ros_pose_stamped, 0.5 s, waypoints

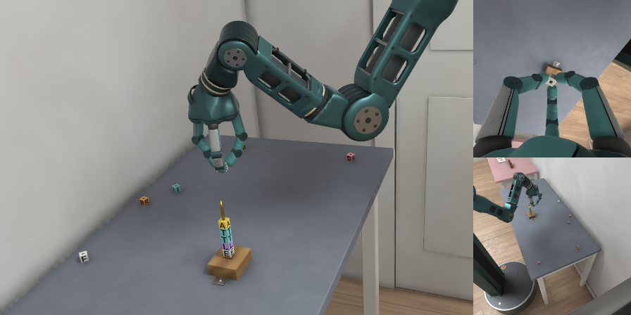R 381 322 189, 0 0 -100, -99 -15 0, 16, tips 0 -16 152, 13 8 152, -14 8 152. Camera -310 957 644, 64 -63 -43, -73 -67 -12
pose: {position: {x: 0.3810, y: 0.3221, z: 0.1889}, orientation: {x: 0.759, y: -0.651, z: 0.002, w: 0.000}}
gripper: {position: 0.0158}
thumb: {thumb_x: 0.0000, thumb_y: -0.0164, thumb_z: 0.1521}
index: {index_x: 0.0134, index_y: 0.0077, index_z: 0.1519}
middle: {middle_x: -0.0144, middle_y: 0.0083, middle_z: 0.1519}

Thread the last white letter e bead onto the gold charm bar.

pose: {position: {x: 0.3271, y: 0.3857, z: 0.1913}, orientation: {x: 0.810, y: -0.587, z: 0.002, w: 0.001}}
gripper: {position: 0.0005}
thumb: {thumb_x: 0.0000, thumb_y: -0.0131, thumb_z: 0.1508}
index: {index_x: 0.0073, index_y: 0.0047, index_z: 0.1490}
middle: {middle_x: -0.0074, middle_y: 0.0063, middle_z: 0.1489}
